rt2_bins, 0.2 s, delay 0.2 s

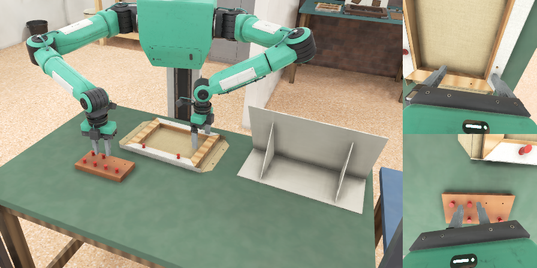R 638 -171 52, -1 0 -100, 5 100 0, 32. L 462 166 35, 1 1 -100, -95 30 -1, 110. Base. Camera 1605 290 784, -84 -9 -54, -13 99 3

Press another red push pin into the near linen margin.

0 128 128 124 128 128 128 181 128 128 128 128 128 128 0 128 128 128
